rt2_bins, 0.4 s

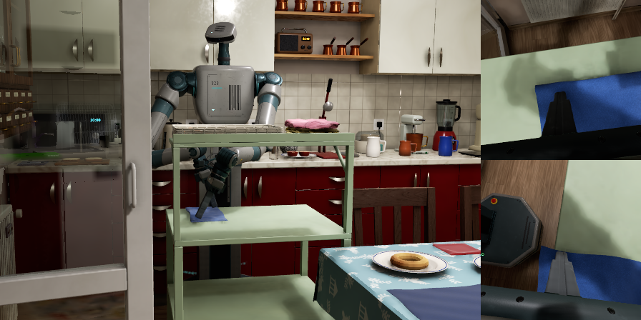R 445 -111 817, 0 30 -95, 100 0 0, 0. L 652 -204 818, 0 -44 -90, -100 0 0, 0. Base. Camera 2793 -467 1301, -97 20 -12, 20 98 1

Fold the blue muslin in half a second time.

0 127 127 140 128 128 128 250 127 130 141 128 128 128 250 128 128 128
